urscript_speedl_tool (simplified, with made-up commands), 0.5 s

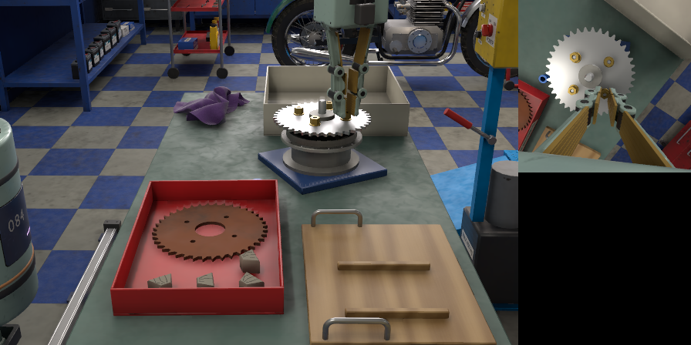R 170 415 1262, 0 100 0, 92 0 39, 16. Camera 561, 0 41 91, 100 1 0

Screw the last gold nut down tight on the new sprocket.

speedl(in_tool([0.000, 0.001, 0.000, -0.01, 0.00, 1.53]), a=5)
rq_move(241)
